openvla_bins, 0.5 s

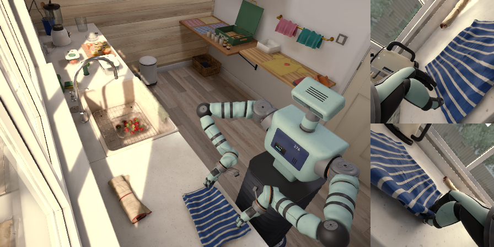R 129 339 1324, -18 78 61, -84 20 -50, 1, tips 13 29 105, 17 42 105, 4 43 106. L 265 459 1132, -6 74 67, 86 -30 41, 27, tips 12 -19 104, 18 -59 105, 4 -59 105. Base. Camera 2063, 6 -74 -67

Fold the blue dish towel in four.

128 128 128 128 128 128 0 128 128 128 128 128 128 128 128 128 147 154 148 128 128 128 79 128 127 128 128 129 128 128 129 128 128 128 128
